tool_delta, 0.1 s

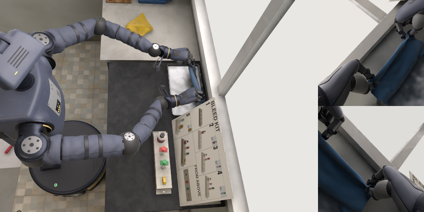R 337 1067 594, 86 51 7, 48 -83 28, 0, tips 18 37 125, 24 50 126, 7 48 126, -10 43 56, -22 42 51. L 296 1076 801, 73 69 4, -67 70 22, 0, tips 16 -36 125, 23 -48 125, 8 -48 126, -10 -43 56, -22 -42 51. Base. Camera 1995, 10 89 44, 99 -11 0

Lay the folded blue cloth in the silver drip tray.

R501492489503500501500t499522491i496489495m497488493r499500500l501499501 L501506498497500500500t502476491i497510496m497510494r500500500l500500500
